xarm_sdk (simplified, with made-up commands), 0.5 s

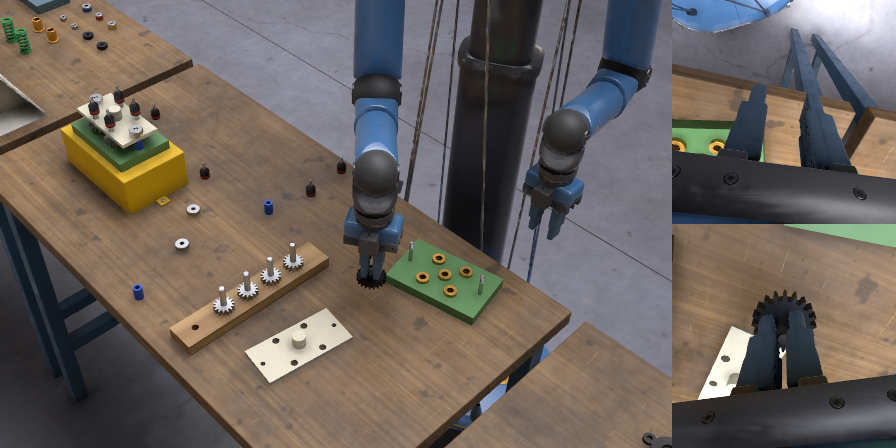R 458 -106 102, 0 0 -100, -7 100 0, 11. L 252 170 107, 0 0 -100, 43 90 0, 30. Base. Camera 1497 181 1215, -69 -24 -68, -32 95 0
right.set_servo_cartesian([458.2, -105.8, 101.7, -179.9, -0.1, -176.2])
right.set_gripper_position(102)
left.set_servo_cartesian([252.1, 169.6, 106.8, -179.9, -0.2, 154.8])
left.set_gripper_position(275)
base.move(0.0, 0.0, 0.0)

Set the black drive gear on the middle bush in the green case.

right.set_servo_cartesian([381.9, -15.2, 100.6, -180.3, -0.2, -175.7])
right.set_gripper_position(3)
left.set_servo_cartesian([252.2, 169.7, 106.7, -179.9, -0.2, 154.8])
base.move(0.1, 0.1, 0.0)
